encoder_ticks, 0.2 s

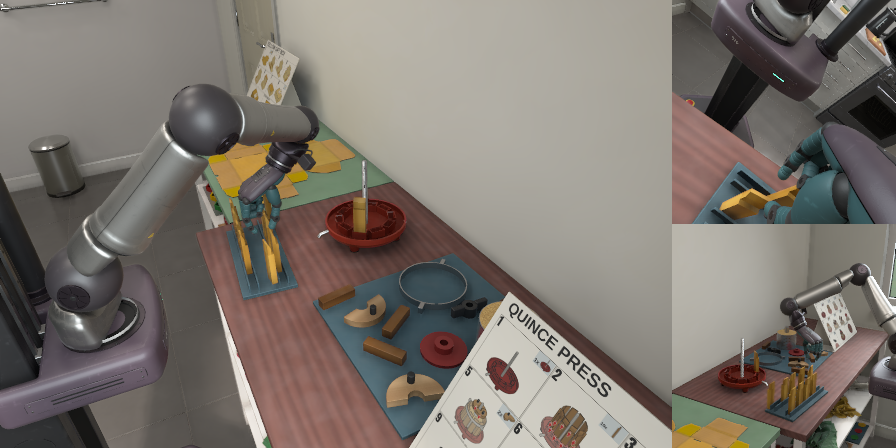R joints 17 44 59 90 -14 95 -136, 397 155 164, 0 0 -100, -100 -3 0, 13, tips 15 27 124, 15 67 125, 6 43 74, -10 40 66, -21 39 59. Torso joints 655. Base. Camera 222 -763 736, 30 79 -53, 92 -38 -5
2246,2554,2715,3072,1893,3128,495,13,15,27,124,15,67,125,6,43,74,-10,40,66,-21,39,59,655,0,0,2048

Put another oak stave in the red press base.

2245,2559,2712,3074,1890,3123,495,12,15,29,124,15,65,125,6,44,74,-10,40,65,-21,39,59,655,0,0,2048
